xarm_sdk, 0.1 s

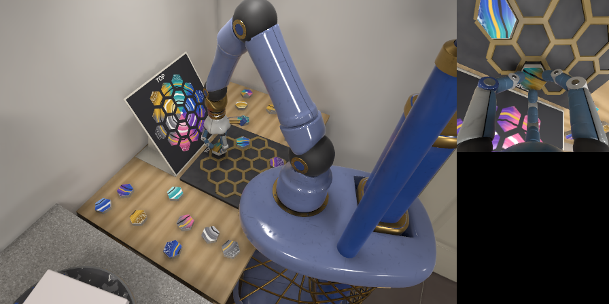R 349 -231 62, -1 1 -100, 36 93 0, 34, tips 0 -24 146, 23 13 147, -22 12 147. Base. Camera 168 542 892, 12 -66 -74, -99 -17 -1
arm.set_servo_cartesian([349.3, -231.3, 61.6, 179.8, -0.4, 159.0])
arm.set_gripper_position(204)
arm.move_thumb(0.0, -23.6, 146.4)
arm.move_index(23.0, 13.0, 147.1)
arm.move_middle(-21.9, 12.4, 147.0)
base.move(0.0, 0.0, 0.0)

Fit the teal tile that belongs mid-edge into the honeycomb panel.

arm.set_servo_cartesian([349.5, -231.3, 56.4, 179.5, 0.0, 159.0])
arm.set_gripper_position(118)
arm.move_thumb(0.0, -13.0, 141.9)
arm.move_index(8.5, 4.6, 140.5)
arm.move_middle(-6.5, 4.1, 140.3)
base.move(0.1, -0.1, 0.0)
